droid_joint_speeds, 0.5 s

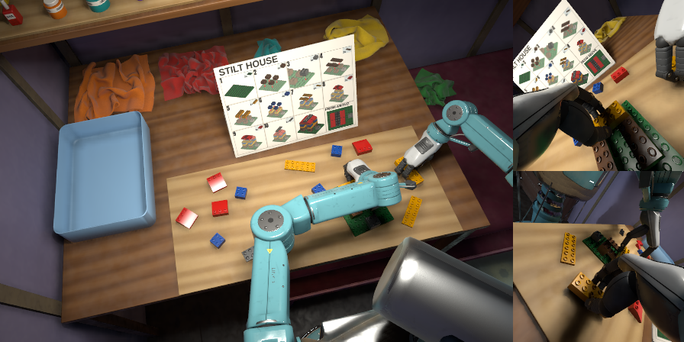R joints 82 43 -74 62 113 -86 -92, 550 -274 817, 0 -1 -100, -29 96 -1, 25, tips 15 25 124, 24 66 125, 6 66 125. L joints 87 -6 -88 81 37 -94 95, 534 -96 841, 1 -1 -100, -98 -17 -1, 25, tips 16 -27 124, 24 -67 125, 6 -67 124. Torso joints 218. Base. Camera 114 217 1851, 46 -4 -89, -20 -98 -7

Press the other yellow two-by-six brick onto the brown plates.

[0.04, 0.42, -0.12, 1.08, -0.28, 0.85, 1.54, 0.89, 0.001, 0.001, -0.002, 0.000, 0.000, 0.000, 0.000, 0.000, 0.000, 0.03, 0.01, 0.04, 0.03, 0.02, -0.04, -0.01, 0.67, -0.004, 0.059, 0.019, 0.004, -0.032, 0.008, 0.001, -0.030, 0.008, 0.000, 0.000, 0.000, 0.000]
